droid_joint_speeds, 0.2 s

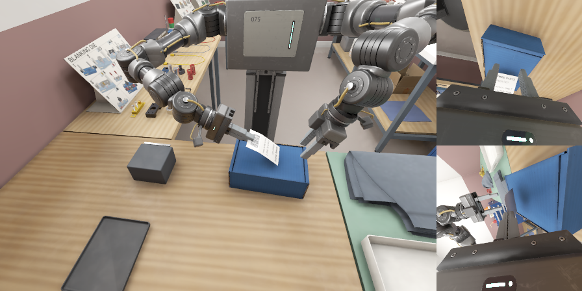R joints 79 38 -83 95 -30 22 -20, 584 -39 157, 7 92 -39, -6 -39 -92, 0. L joints 107 24 -108 85 -61 28 66, 591 120 142, -3 -37 -93, 100 -3 -2, 43. Torso joints 703. Base. Camera 1053 -21 578, -70 -17 -69, -19 98 -5

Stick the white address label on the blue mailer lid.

[-0.11, -0.27, 0.00, -0.26, 0.13, 0.13, -0.21, 1.00, 0.00, -0.01, 0.00, 0.00, 0.00, 0.00, 0.00, 0.61, 0.000, 0.000, 0.000, 0.00]
